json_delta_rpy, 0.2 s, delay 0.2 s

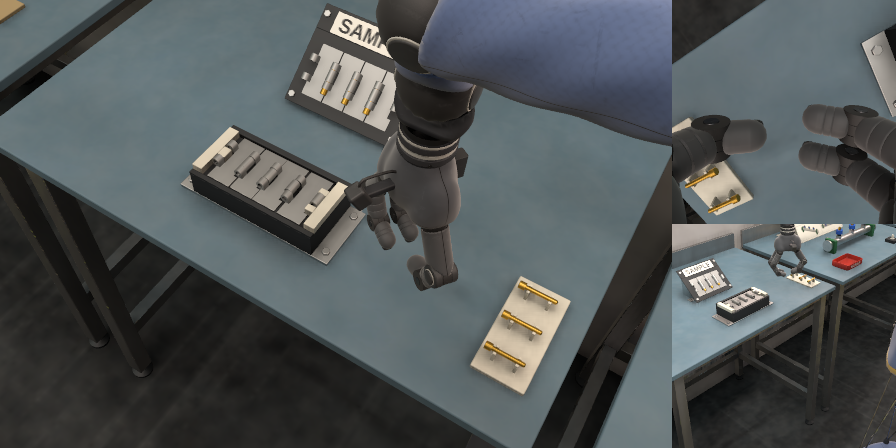R 677 -174 97, -4 0 -100, 76 65 -3, 24, tips 0 -24 158, 15 22 160, -15 22 160. Camera 216 -222 776, 57 17 -81, 30 -95 1

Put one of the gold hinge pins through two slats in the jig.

{"arm": {"position": {"x": -15.3, "y": -31.5, "z": -10.9}, "rotation": {"roll": 0.1, "pitch": 0.5, "yaw": -5.5}, "grip": 0.15}}
